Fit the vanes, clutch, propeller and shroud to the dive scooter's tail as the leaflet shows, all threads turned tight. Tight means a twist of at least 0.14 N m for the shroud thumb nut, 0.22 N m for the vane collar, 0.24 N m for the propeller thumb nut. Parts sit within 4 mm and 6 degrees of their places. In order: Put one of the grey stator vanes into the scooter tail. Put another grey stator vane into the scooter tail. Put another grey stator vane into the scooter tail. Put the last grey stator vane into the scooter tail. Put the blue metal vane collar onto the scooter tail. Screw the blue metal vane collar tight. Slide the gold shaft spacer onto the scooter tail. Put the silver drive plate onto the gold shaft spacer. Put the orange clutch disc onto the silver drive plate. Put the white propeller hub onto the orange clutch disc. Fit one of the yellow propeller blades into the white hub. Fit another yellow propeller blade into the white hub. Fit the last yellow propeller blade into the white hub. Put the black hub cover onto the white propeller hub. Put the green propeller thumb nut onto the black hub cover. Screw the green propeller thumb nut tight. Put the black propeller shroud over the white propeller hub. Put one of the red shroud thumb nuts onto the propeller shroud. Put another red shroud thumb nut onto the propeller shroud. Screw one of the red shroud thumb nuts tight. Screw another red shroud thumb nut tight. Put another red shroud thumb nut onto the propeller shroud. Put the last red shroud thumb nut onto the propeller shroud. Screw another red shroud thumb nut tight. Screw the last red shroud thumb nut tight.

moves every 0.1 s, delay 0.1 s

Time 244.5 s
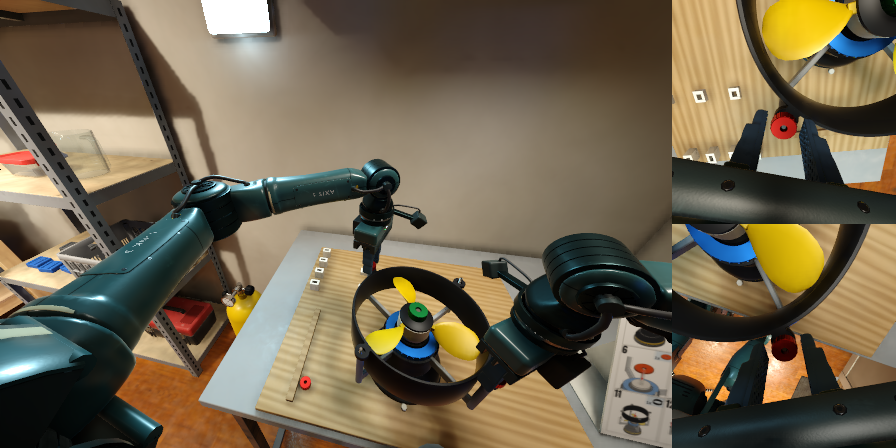C533 R559592289499600503589500545033e624542248 L521593349501600498458499409033e448545331

R500499500500446499500 L500500500500446501500
R500500500501445499500e500498499 L500500500499445501500
R500500500501446499500 L500500500499446501500
R500499500500446499500 L500500500499446501500
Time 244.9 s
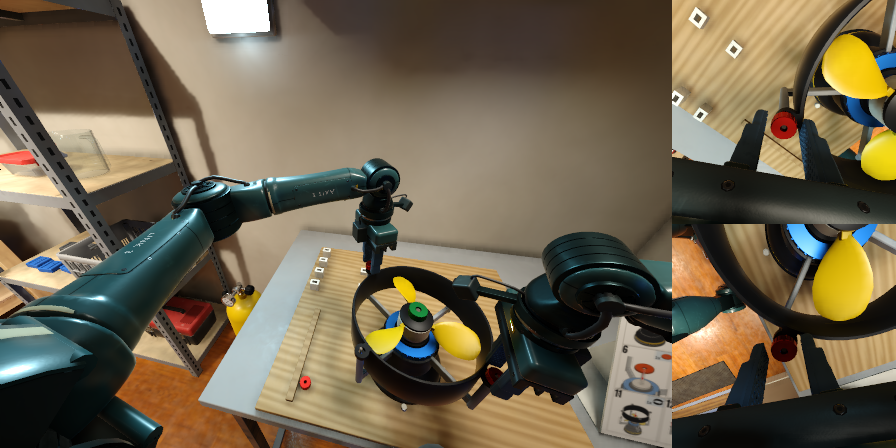C533 R559592289499600503527498596033e624541248 L521593349501600499539498408033e448545331

R500500500500446498500 L500499500500446501500
R500501500501445499500 L500500500500445501500
R500500500501445499500 L500500500499445501500
R500500500501446499500e499498500 L500500500499446501500
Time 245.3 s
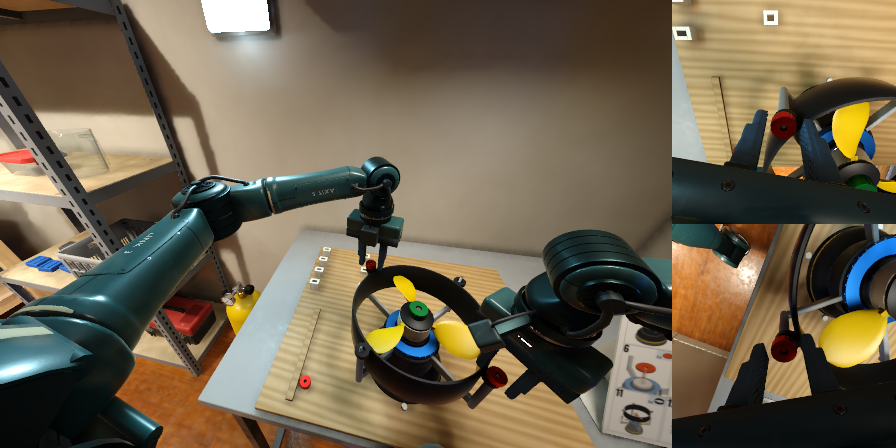C533 R559591289499600503447497585033e624542248 L521592349501600499594499467033e448545331

R500500500500446499500 L500500500499446501500
R500500500500446498500 L500500500499446501500e499496500
R500500500501445498500 L500500500499445501500
R500500500501445499500 L500500500499445502500
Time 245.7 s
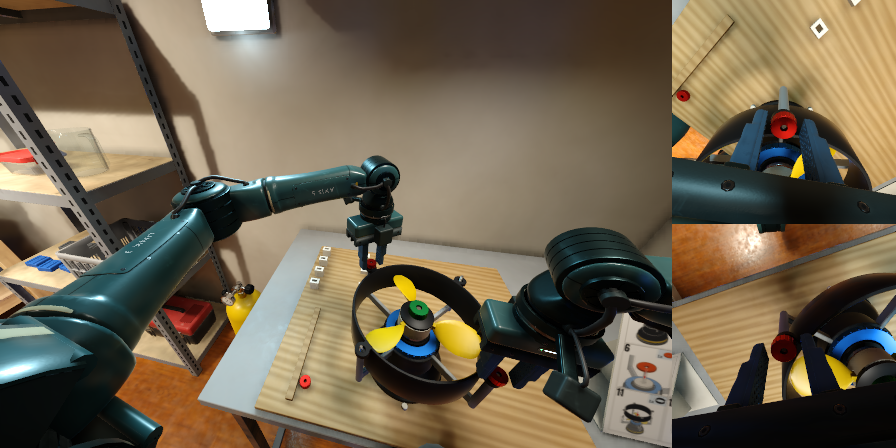C533 R559591289499600502402499518033e624542248 L521592349501600498588500547033e448545331

R500500500500449499481 L500501499499449502481
R500500500500465499500 L500500500500465501500
R500500500500488500500 L500500500500488500500
R500500500500518500500 L500500500500518499500
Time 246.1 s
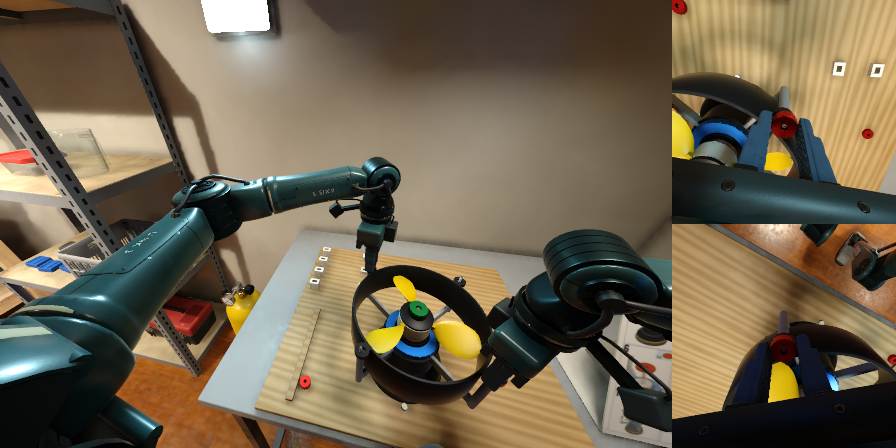C533 R559591289499600502414500450024e623543249 L521592349501600499537501593024e448545331

R500500500500543501500 L500500500501543499500
R500500500500554501500e500497499 L500500500501553499500
R500500500499555501500 L500500500501555499500
R500500500499555502490 L500500501501556499500
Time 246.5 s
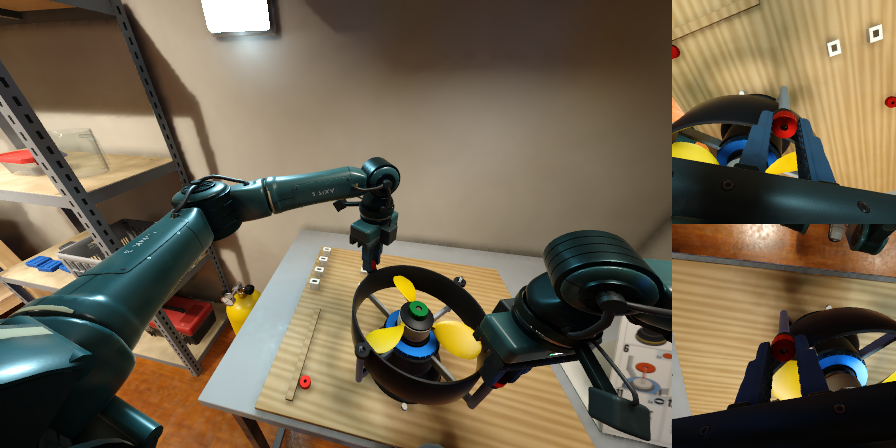C533 R559592289499600503400499499022e623543249 L521592349501600499577500564023e448545331

R500500500500556502500 L499500500501556499500
R500500500500555501500e501497499 L500500500501555499500
R500500500499555501500 L500500501501555499500
R500500500499555501500 L500500501501555499500
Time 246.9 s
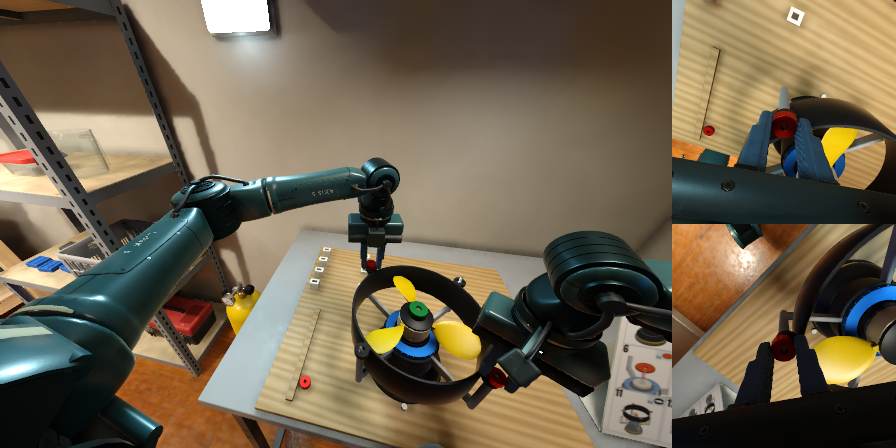C533 R559592289499600503432497574022e624543248 L521593349501600499599499484023e448545331

R500500500500556501500e501498499 L500500500501555499500
R500500500500556501500 L500500500501555499500
R500500501499555502500 L500500500501556499500
R500500501499555502500 L500500500500556499500
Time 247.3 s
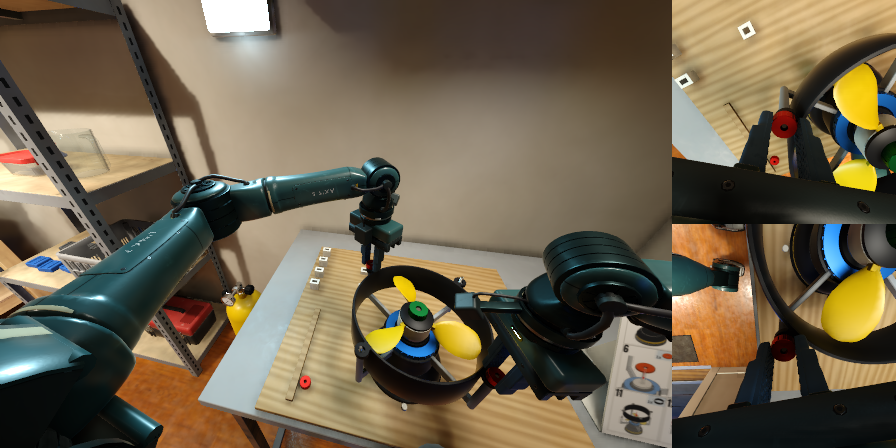C533 R559592289499600503511497599022e624542248 L521593349501600499554498416023e448545331

R500500500500556501500e501496499 L500500500500555499500
R500500500500556501500 L500500500501555499500
R500500500499555501500 L500500499501555499500
R500500500499555501500 L500500499500556499500
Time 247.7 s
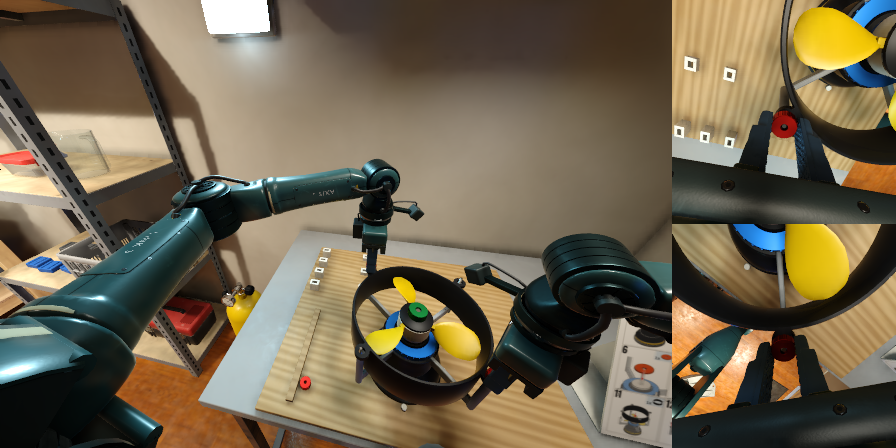C533 R560593289499600503582500558022e624542248 L521593349501600499473499404023e448545331

R500500500500555501500e499496500 L500500500500556499500
R500500500500555501500 L500500500500555499500
R500500501499556501500 L500500499500555499500
R500500501499556501500 L501500500500555499500
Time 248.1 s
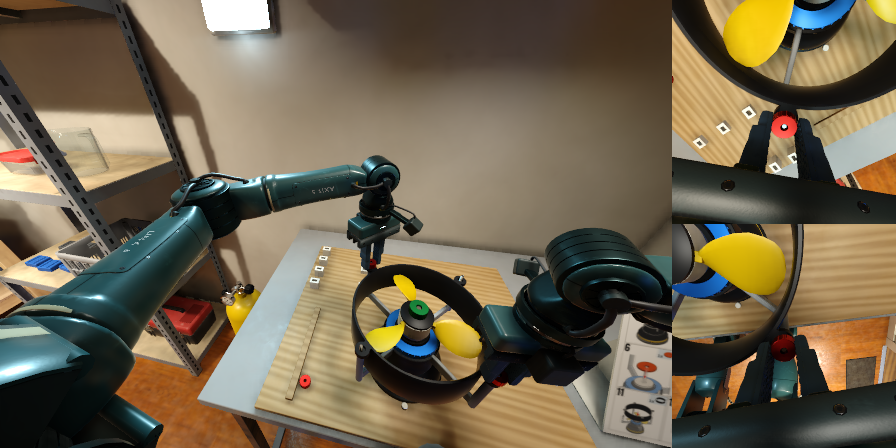C533 R560591289499600503598502478022e624539248 L521591349501600499410500457023e448544331

R500500500500555501500 L501500500500555499500
R500500500500555501500 L500500500500556499500
R500500500500555502500e500497499 L500500499500555498500
R500500500500556502500 L500500499500555498500
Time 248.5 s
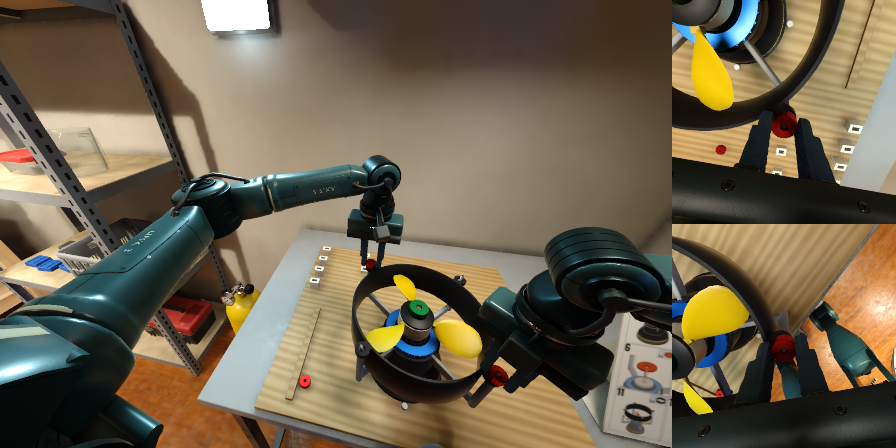C533 R560591289499600503548503412022e624539248 L521592349500600499408501539023e449544331

R500500500499552501500 L500500500501552499500
R500500500500532501500 L500500500500532499500
L500500500500511500500
hold
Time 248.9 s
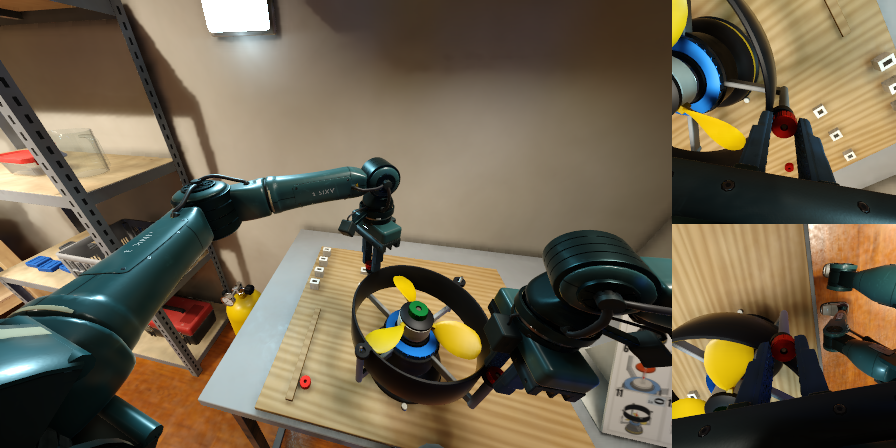C533 R560592289499600503480502402022e624539248 L521593349501600498454502589023e448545331

R500500500500500500500
R500500500500500500511 L500500500500500500510
R500500500500498500500 L500500500500499500500
R500500500500493500500 L500500500500493500500
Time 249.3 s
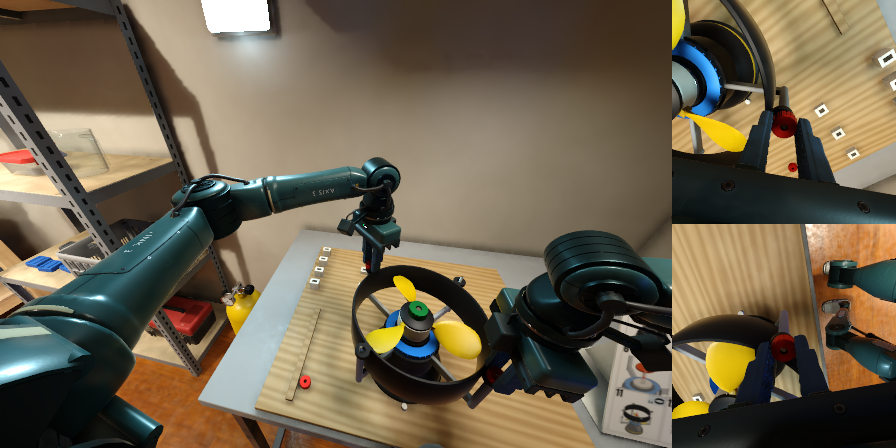C533 R560592289499600503479502402022e624539248 L521593349501600499455502589024e448544331

R500500500500475499500 L500500500500474500500
R500500500501456499500e499498500 L500500500499456501500
R499500500501447499500 L500500500499448501500e500498500
R500499500500445499500 L500499500499446501500
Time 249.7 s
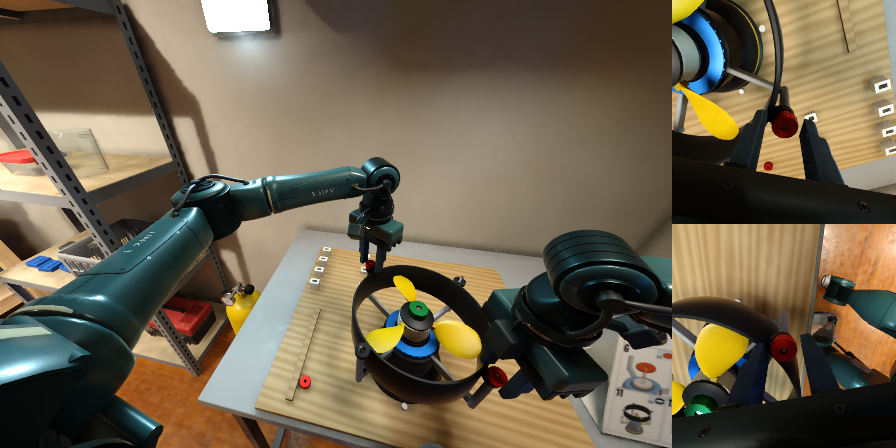C533 R560591289499600503516503401033e624539248 L521592349501600498426502567033e448544331

R500500500501445499500 L499499500500445501500
R500501500501446499500 L500501500499445501500
R500500500501446498500 L500501500499445501500
R500500500501446498500 L500500500499446501500
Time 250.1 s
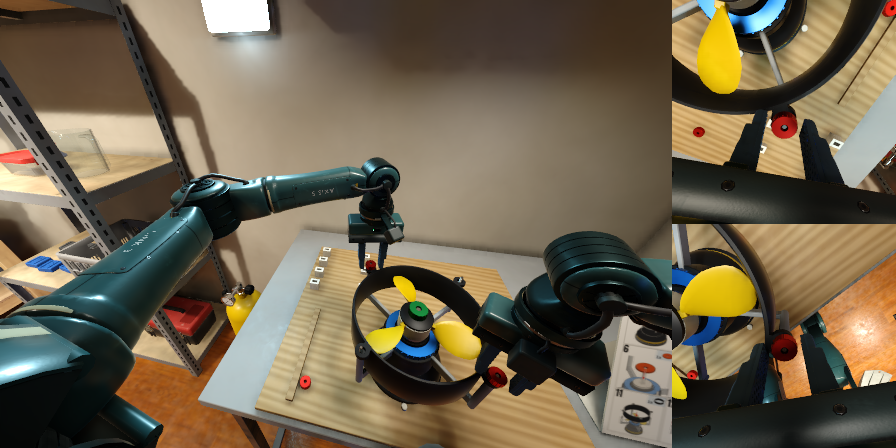C533 R559592289498600503584503446033e624540248 L521593349501600499400501490033e448544331

R500500500501446499500 L500500500500446501500
R500500500500445499500 L500500500500446501500
R500500500500445499500e500498500 L500500500499446501500
R500500500501446499500 L500500500499445501500
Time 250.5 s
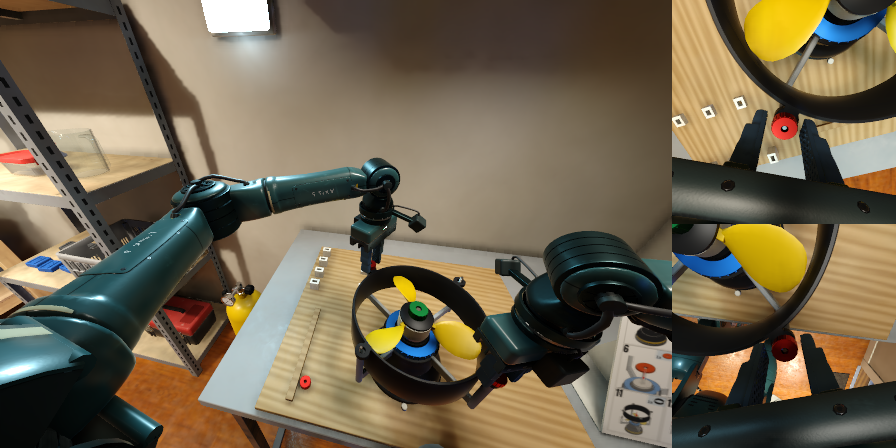C533 R559592289499600502597501525033e624541248 L521593349501600499440500420033e448545331

R500500500501446499500 L500500500499445501500
R500500500501445499500 L500500500499445501500
R500500500501446498500 L500500500499446501500
R500500500501446498500 L500500500500446502500
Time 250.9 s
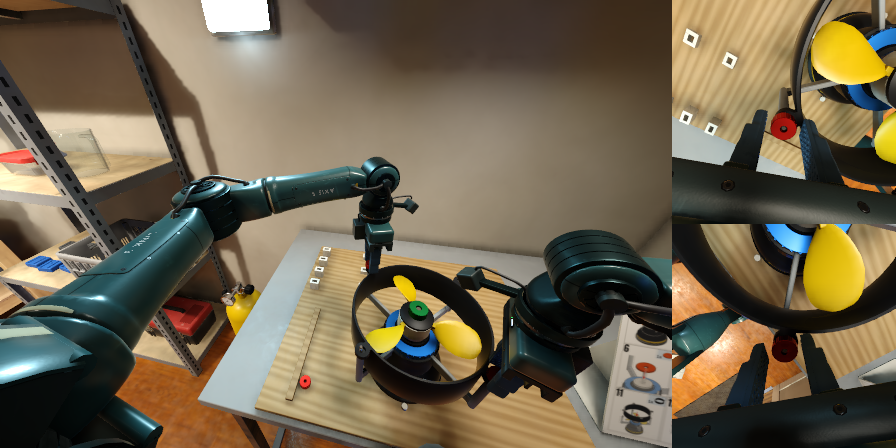C533 R559592289498600503546498589033e624541248 L521592349501600498520498402033e448545331

R500500500500445499500e500500500 L500500500500446502500
R500500500500445499500 L500500500499446501500
R500500500501446499500 L500500500499445501500
R500500500501446499500 L500500500500445501500
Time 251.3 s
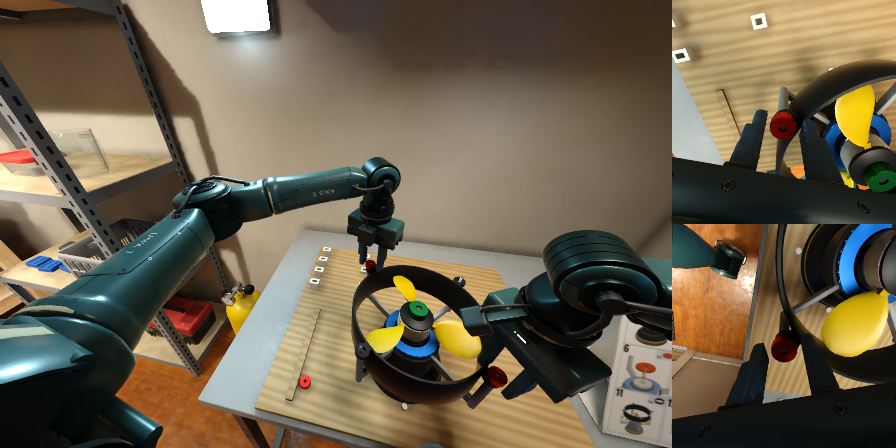C533 R559592289499600502465497594033e624542248 L521592349501600498585499448033e448545331

R500500500500446499500e501498499 L500500500500446501500
R500500500500446498500 L500500500499446501500
R500500500501445498500 L500500500499446501500
R500500500501446499500 L500500500499446501500e499498500
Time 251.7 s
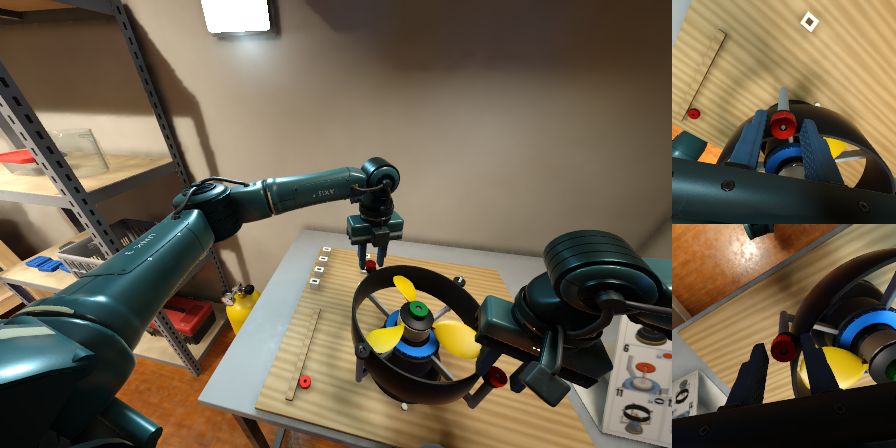C533 R559592289499600502408498538033e624542248 L521592349501600498596500528033e448546331

R500500500500446499500 L500500500500446501500
R500500500500449499481 L500500500500449501480
R500500500501465499500 L500500500499465501500
hold
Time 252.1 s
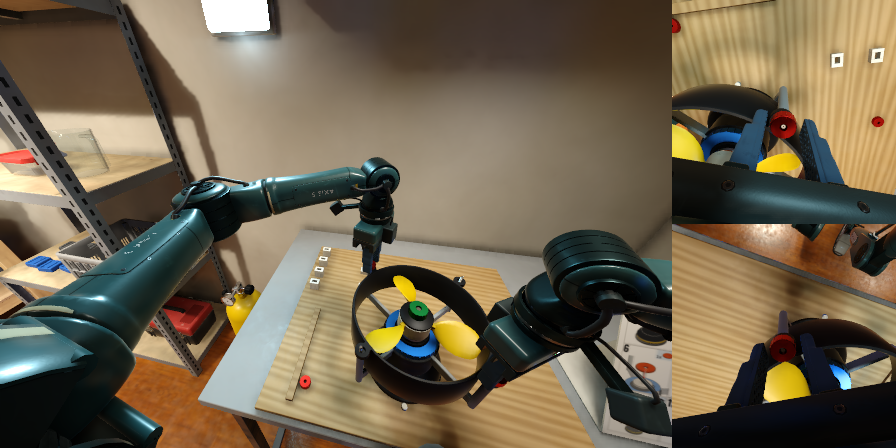C533 R559592289499600502409500459033e624543249 L521593349501600499546500589032e448545331

R500500500500518500500 L500500500500518500500
R500500500499544501500e500497501 L500500500501543499500
R500500500499554501500 L500500500501554499500
R500500500499555501500 L500500500500555499500
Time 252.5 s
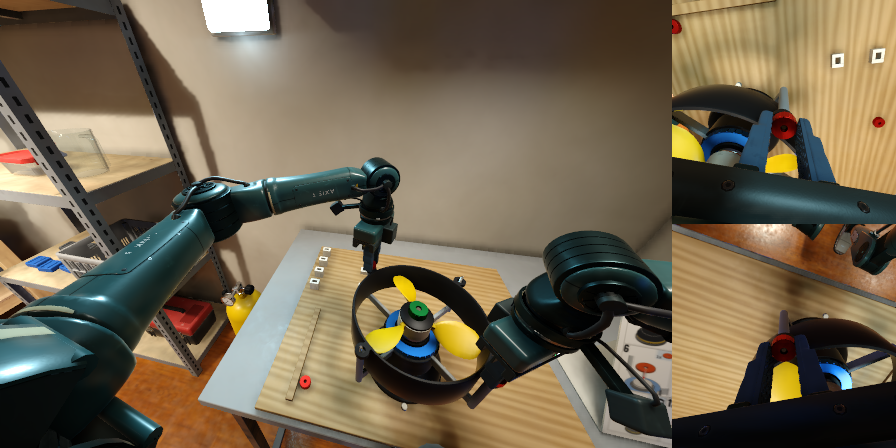C533 R559592289499600503402499478022e624543248 L521593349501600499562500578023e448546331

R500500500499555502500e499496499 L500500500500555499500
R500500500499555502500 L500500500501556499500
R500500500499556501500 L500500500501556499500
R500500500500556501500 L500500500501555499500
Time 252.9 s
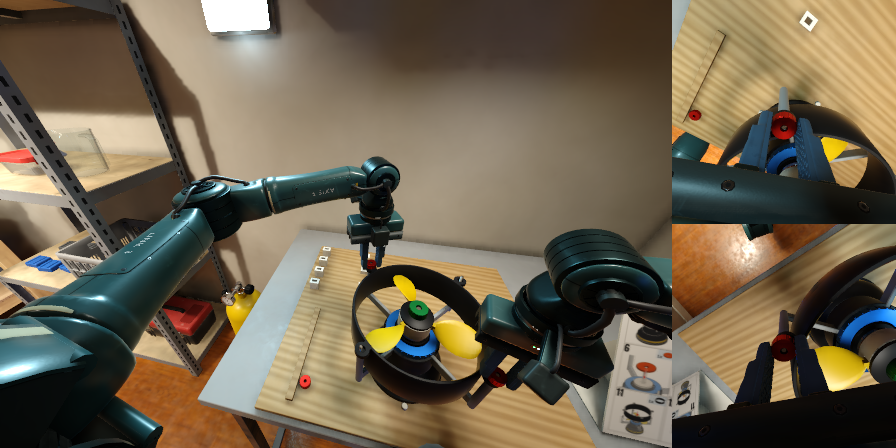C533 R560591289499600502418497558022e624541248 L521592349501600498600499506023e448545331

R500500500500556501500 L500500500501555499500
R500500500499555501500 L500500500501556499500
R500500500499555502500 L500500500501556499500
R500500500500556502500e501496498 L500500500501556499500
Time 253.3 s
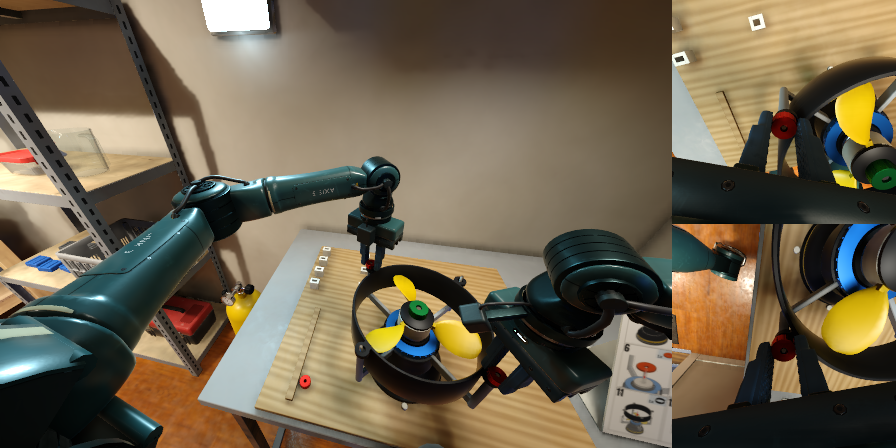C533 R560591289499600502489498599022e623542249 L521592349501600498570498429023e448545331

R500500500500556501500 L500500500501556499500
R500500501499556501500 L500500500501555499500
R500500500499556501500 L499500500501555499500
R500500500500555501500 L500500500500556499500
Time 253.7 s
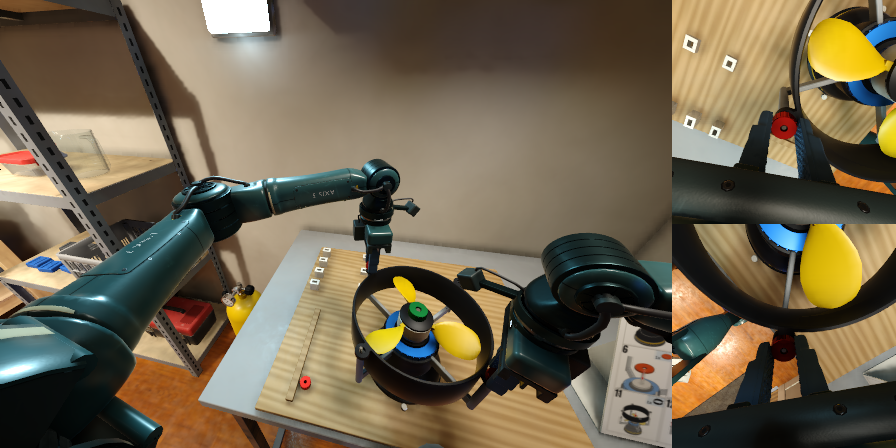C533 R560592289499600502568499574022e624542248 L521593349501600499493499400023e448545331

R500500500500555501500e499495500 L500500500500556499500
R500500500500556501500 L500500500501555499500
R500500501500556501500 L500500500501555499500
R500500501500555502500 L500500500501556499500
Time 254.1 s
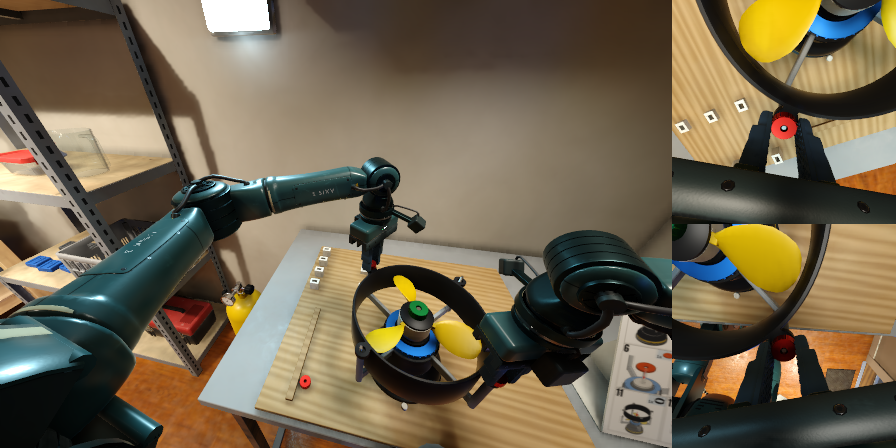C533 R560592289499600503600501498022e624540248 L521592349501600499421500439023e448545331

R500500500500555502500 L500500500500556499500
R499500500499556501500 L500500500500555499500
R499500500499556501500e499495501 L500500500501555499500
R500500500500555501500 L500500500501556499500e500498500
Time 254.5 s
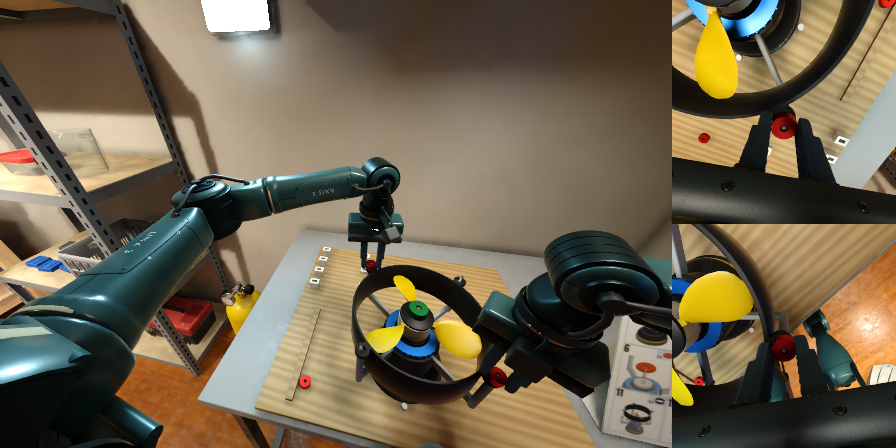C533 R559592289499600502565503424022e624540248 L521593349501600499402501518023e448545331

R500500500500555501500 L500500500500556499500
R500500500499552501500 L500500500500552499500
R500500500500532501500 L500500500500532499500
R500500500500511500500
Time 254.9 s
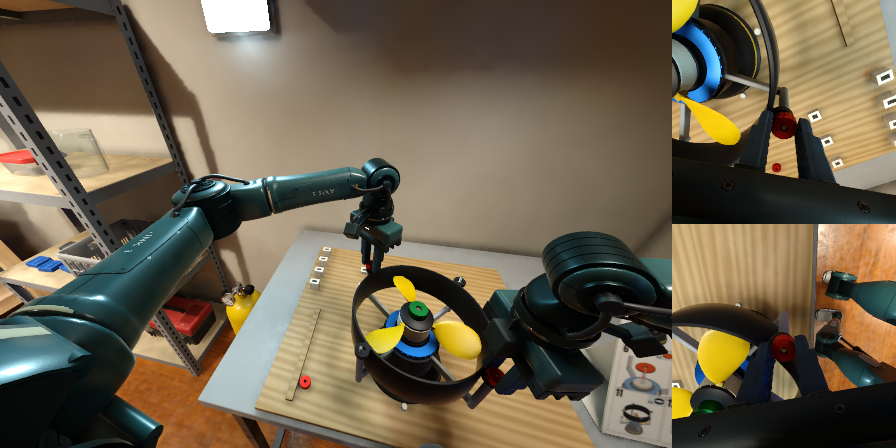C533 R559592289499600502488502401022e623539248 L521593349501600499447502585023e448545331

R500500500500502500500
L500500500500500500500
R500500500500499500511 L500500500500500500510
R500500500500498500500 L500500500500499500500
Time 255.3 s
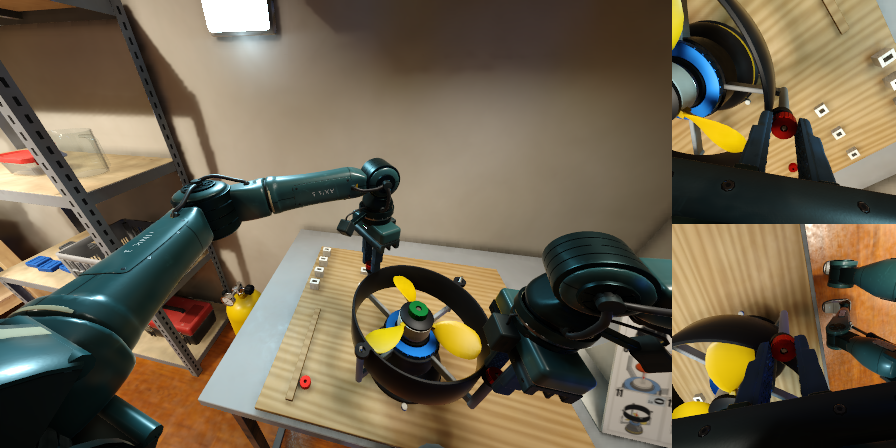C533 R559592289499600503479502402022e624539248 L521593349501600499455502590023e448545331

R500500500500493500500 L500500500500493500500
R500500500500475500500 L500500500500474500500
R500500500500456499500 L500500500499455501500
R500500500501447498500 L500500500499447501500
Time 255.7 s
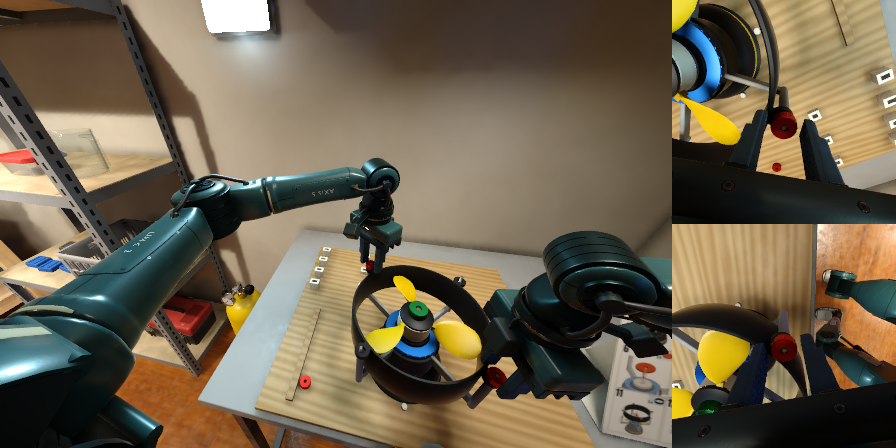C533 R559592289498600502506502400033e624539248 L521593349501600499433501574033e448545331

R500500500501446499500 L500500500499446501500
R500500500501446499500 L500500500499445501500
R500500500501446499500e499498500 L500500500499445501500
R500500500501445499500 L500500500500446501500e499498500
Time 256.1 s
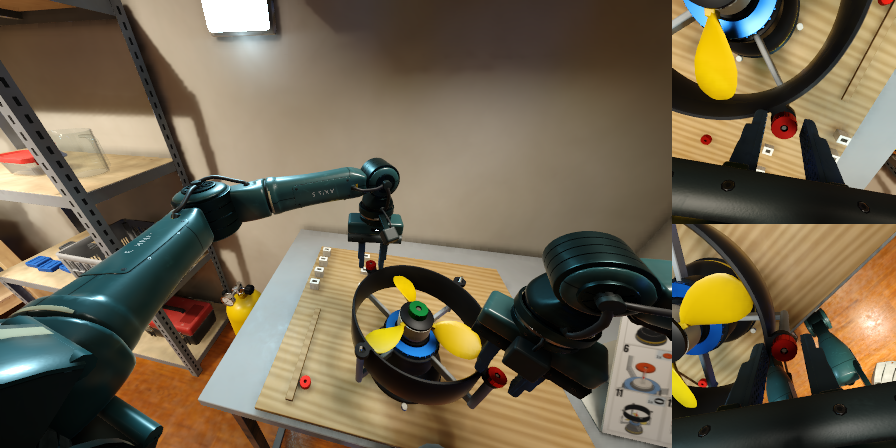C533 R559592289499600503577503436033e624540248 L521593349501600498400501500033e448545331

R500499501501445499500 L500499500500446501500
R500500500501446498500 L500499500499445501500
R500501500500446498500 L500501500499445501500
R500500500500445499500 L500500500499445501500
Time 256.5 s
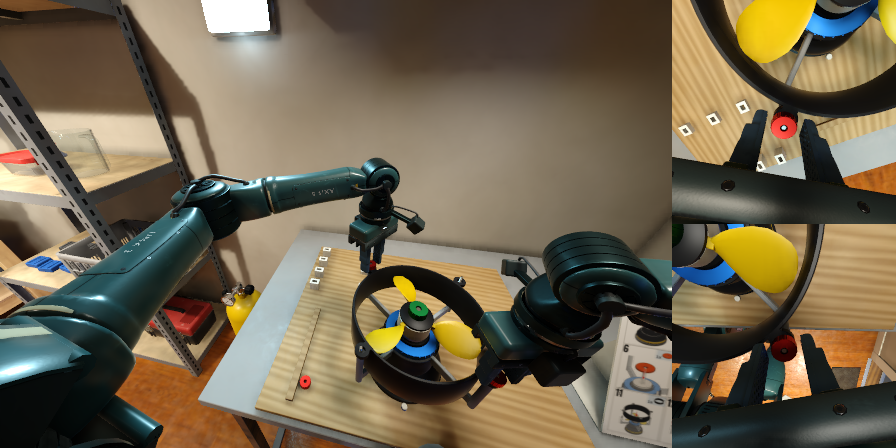C533 R559592289499600503599500514033e624540248 L521593349501600498433500426033e448545331

R500500500501445499500 L500500499499445501500
R500500500501446499500 L500500500499446501500
R500500500500446499500 L500500500500446502500
R500500500500445499500e501498499 L500500500500445502500
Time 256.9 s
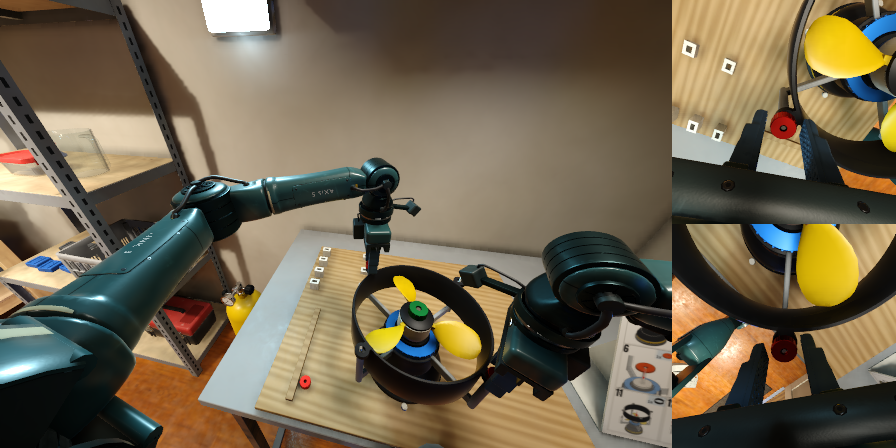C533 R559592289499600502556499583033e624542248 L521593349501600498509498400033e448545331

R500500500501446499500 L500500500499445501500
R500500500501446499500 L500500500499445501500
R500500500501445499500 L500500500500445501500
R501500500501445499500 L500500500500445501500
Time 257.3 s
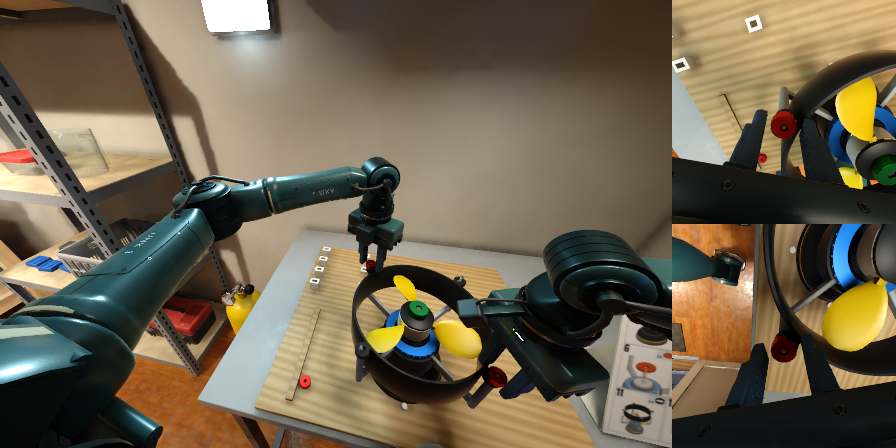C533 R559592289499600502476497597033e624541248 L521592349501600498580498441033e448545331

R500500500501446498500e501500500 L500500500499446501500
R500500500501446498500 L500500500499445501500
R500500500500446499500 L500500500500445501500
R500500500500445499500 L500501500499445501500
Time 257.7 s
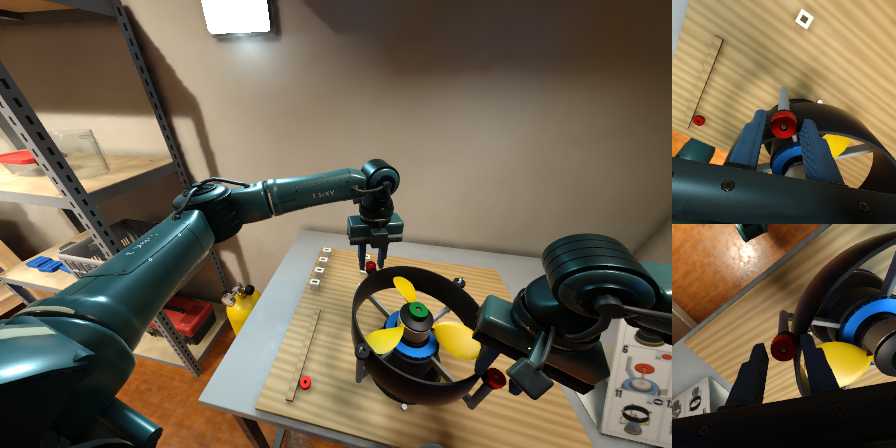C533 R560593289499600503412498548033e624543248 L521593349501600499598499520033e448546331

R500500500501445498500 L500500500499449501480
R500500500501445498500e500499501 L500500500500465501500
R500500500500449499481 L500500500500487501500
R500500500500465499500 L500500500500519500500
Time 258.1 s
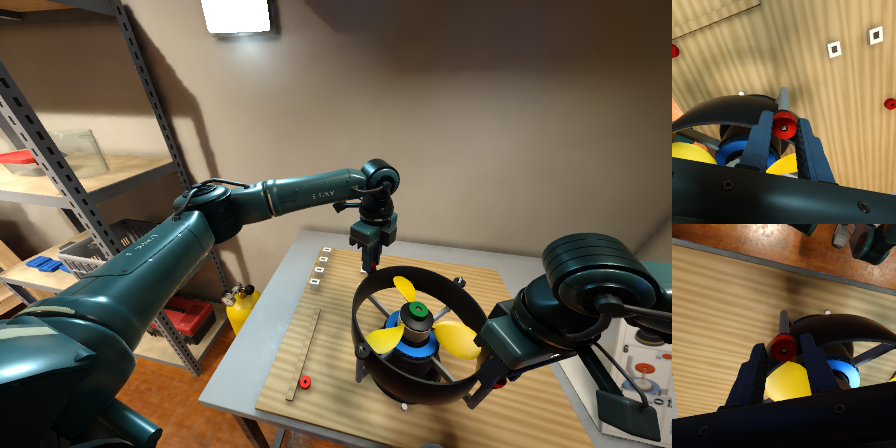C533 R560592289499600503405500468033e624543248 L521593349501600499568500573023e448546331

R500500500500487500500 L500500500500545499500
R500500500500518500500 L500500500501555499500
R500500500500545501500e500498501 L500500500501556499500
R500500500499555501500 L500500500500556499500
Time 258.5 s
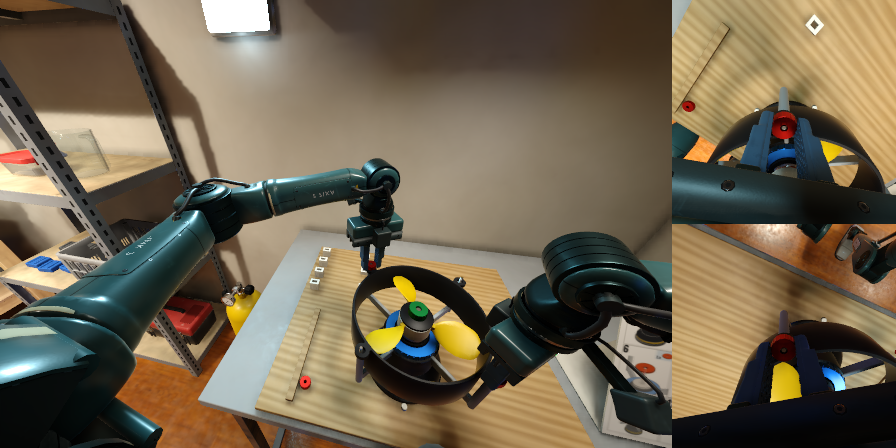C533 R560592289499600503405500468022e624543249 L521593349501600499599499517022e448546331

R500500500499557502500 L500500500500557499500
R500500500500558502500e499498499 L500500500501558499500
R500500500500557501490 L500500500501557499500
R500500500499557501500 L500500500501557499500
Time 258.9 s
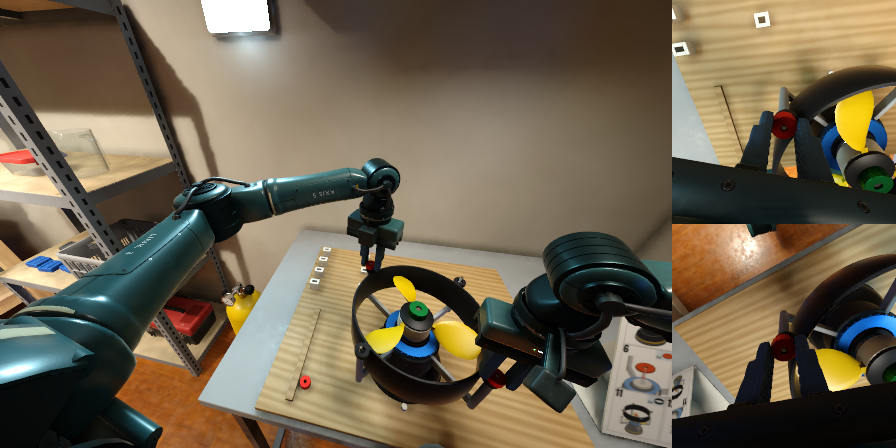C533 R560592289499600503415498552022e624543248 L521593349501600499576499436022e448546331

R500500500499557501500e499497501 L500500500501557499500
R500500500500557501500 L500500500501556499500
R500500500500557501500 L500500500501557499500
R500500500499557502500 L500500500501557499500
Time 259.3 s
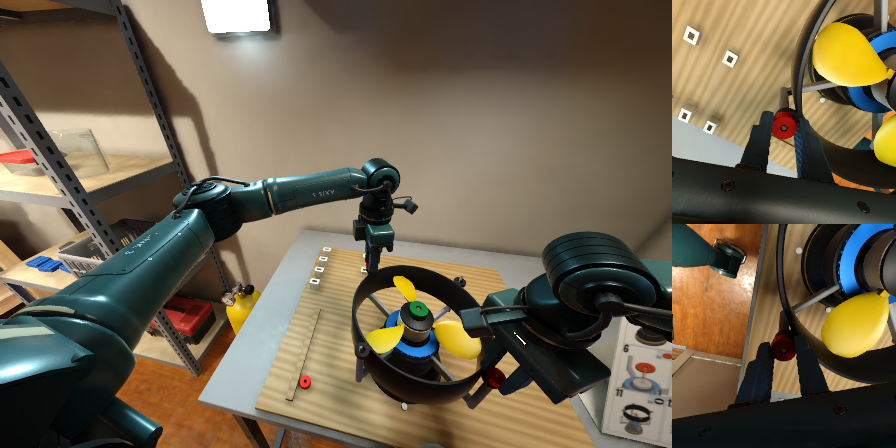C533 R560592289499600503485497599022e624542248 L521593349501600499501499400022e448545331

R500500500499557502500e499497500 L500500500500557499500
R500500500500557501500 L500500500500557499500
R500500501500557501500 L500500500501557499500
R500500501499557501500 L500500500501557499500
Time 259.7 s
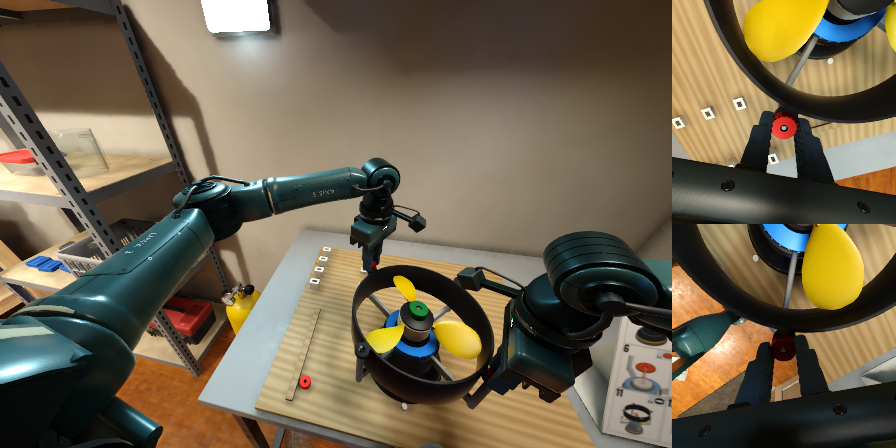C533 R560592289499600503566499575022e624541248 L521593349501600498424500435022e448545331

R500500500499557501500 L500500500500557499500
R500500500500558501500e501498499 L500500500500557499500
R500500500500557501500 L500500500501557499500
R500500500500557501500 L500500500501557498500
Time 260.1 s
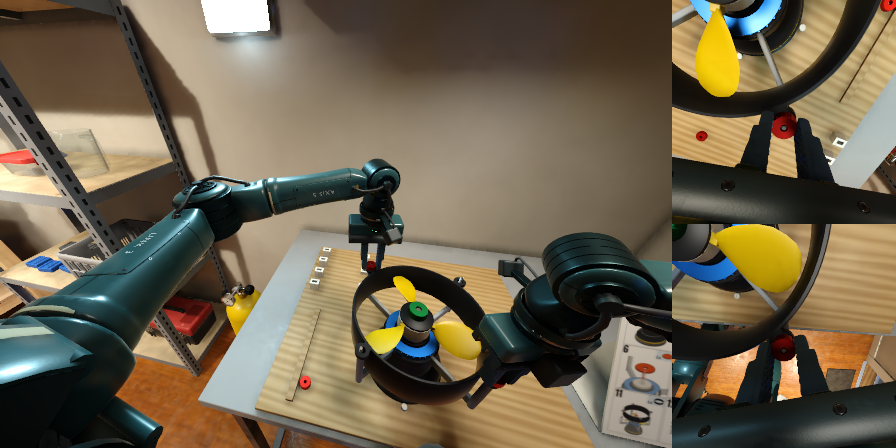C533 R560593289499600502600501498022e624542248 L521594349501600499401501516022e448546331

R500500500500553501500e501497499 L500500500500553499500
R500500501500533501500 L500500500500533499500
R500500501500513500500
L500500499500502500500
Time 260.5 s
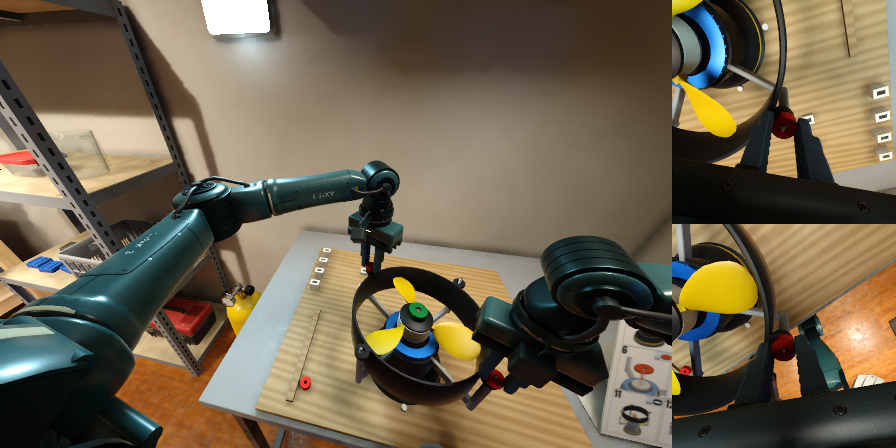C533 R559593289499600502581503441022e624541248 L521594349501600499429502570022e448545331

hold
hold
L500500500500508500500
L500500500500514500500
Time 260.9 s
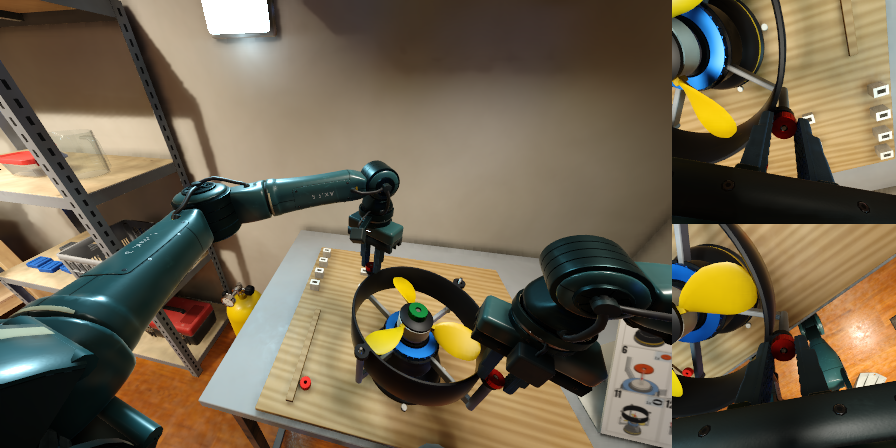C533 R559593289499600502580502440022e624541248 L521594349501600499430501571022e448545331

L500500500499510500500
hold
hold
R501500501500500500511 L500500499500501500511
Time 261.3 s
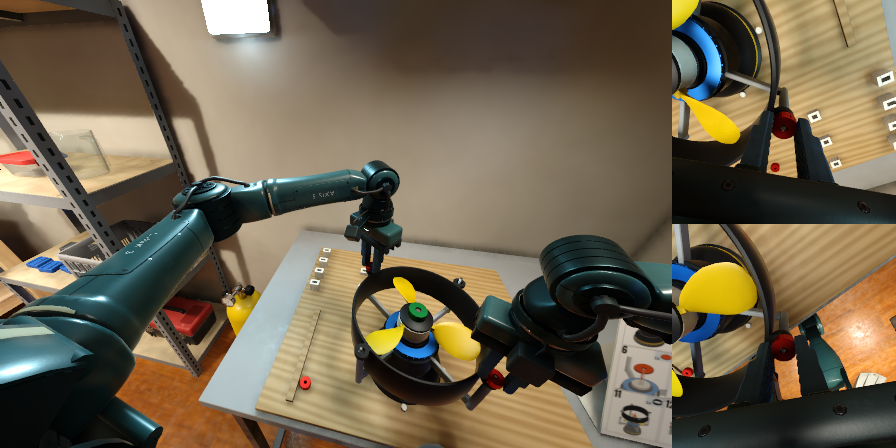C533 R559593289499600502580502440022e624541248 L521594349501600499438502579022e448545331

hold
hold
hold
R499498499 L499497501500499500504
